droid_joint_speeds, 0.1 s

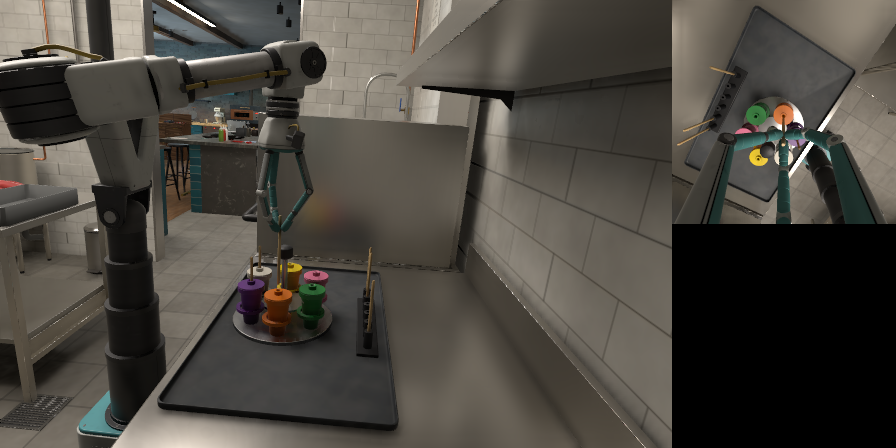R joints 84 61 -72 100 -91 103 38, 486 -284 246, 0 0 -100, -100 -2 0, 3, tips 0 -9 200, 6 4 200, -7 4 200. Torso joints 451. Base. Camera 640 -1026 462, -6 96 -26, 100 8 6

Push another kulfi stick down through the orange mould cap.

[-0.06, 0.02, -0.02, 0.02, -0.04, -0.07, -0.01, 1.00, 0.000, 0.000, 0.000, 0.000, 0.000, 0.000, 0.000, 0.000, 0.000, 0.000, 0.000, 0.000, 0.00]
